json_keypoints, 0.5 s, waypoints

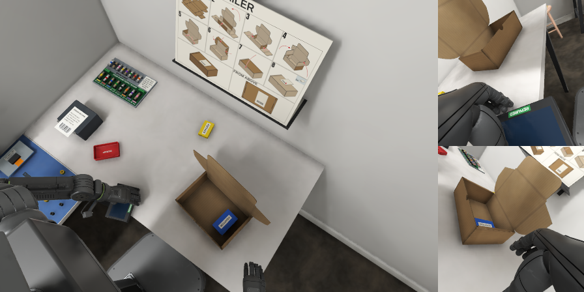R 342 -260 132, 14 11 -98, 74 65 18, 78, tips 12 -6 105, 18 85 106, 3 85 105, -11 85 102, -24 84 88. L 209 227 21, -8 -5 -100, -78 63 3, 81, tips -2 14 99, 17 -79 107, 3 -79 105, -11 -83 102, -24 -83 89. Base. Camera 321 -158 1112, 26 27 -93, 72 -70 0
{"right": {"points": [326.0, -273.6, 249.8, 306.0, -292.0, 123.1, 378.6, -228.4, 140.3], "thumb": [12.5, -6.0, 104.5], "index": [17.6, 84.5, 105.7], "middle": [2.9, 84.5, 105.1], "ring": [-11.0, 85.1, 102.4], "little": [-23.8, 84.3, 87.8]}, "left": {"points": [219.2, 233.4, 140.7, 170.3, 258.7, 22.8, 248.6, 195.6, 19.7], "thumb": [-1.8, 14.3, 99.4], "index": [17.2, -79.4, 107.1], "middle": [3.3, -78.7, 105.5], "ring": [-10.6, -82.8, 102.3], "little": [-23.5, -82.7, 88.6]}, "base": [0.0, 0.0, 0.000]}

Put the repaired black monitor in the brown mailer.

{"right": {"points": [326.5, -273.1, 249.8, 306.4, -291.7, 123.1, 379.0, -228.1, 140.2], "index": [17.5, 84.3, 105.6], "middle": [2.9, 84.7, 105.1], "ring": [-10.9, 85.3, 102.4], "little": [-23.9, 84.4, 88.0]}, "left": {"points": [222.1, 243.0, 152.5, 174.9, 264.1, 33.1, 253.9, 201.8, 33.3], "thumb": [16.3, 15.2, 100.6], "index": [17.3, -95.0, 101.6], "middle": [3.2, -93.1, 103.3], "ring": [-10.7, -94.5, 99.3], "little": [-23.9, -92.4, 82.5]}}
